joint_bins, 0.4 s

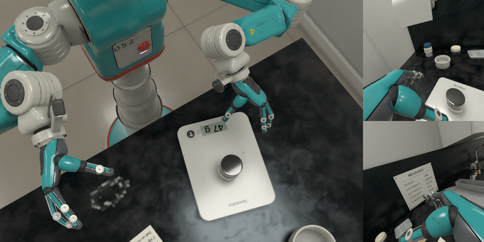R joints 91 69 -45 132 -133 87 -44, 371 -196 1247, 83 48 -29, 51 -86 3, 63, tips 10 -8 81, 14 69 82, 3 70 83, -8 70 80, -19 69 68. L joints 76 49 -62 138 40 -101 129, 354 95 1068, 42 -46 -78, -73 -68 0, 63, tips 10 8 81, 14 -70 82, 2 -70 83, -8 -70 80, -18 -67 69. Torso joints 393. Camera 495 -138 1743, -29 18 -94, 52 85 0

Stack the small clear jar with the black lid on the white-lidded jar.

128 128 128 128 128 128 128 255 128 128 128 128 128 128 128 128 128 128 128 128 128 128 128 129 130 131 130 132 127 127 255 128 128 128 128 128 128 128 128 128 128 128 128 128 128 128 128
